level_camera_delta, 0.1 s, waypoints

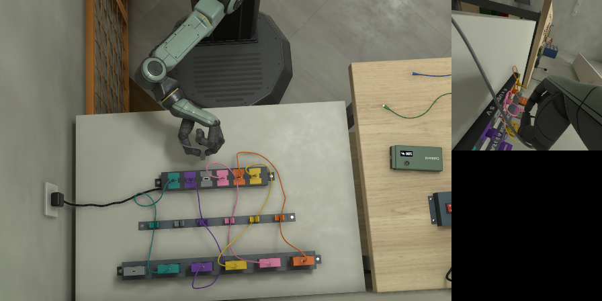R -55 1318 249, 6 37 -93, 100 -2 5, 2, tips 22 40 130, 25 68 132, 8 54 77, -14 51 69. Base. Camera 2269, 0 98 20, 100 0 0

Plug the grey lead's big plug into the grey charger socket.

R501499500501500500499t501505497i501495497m500501500r500499499 B500500500
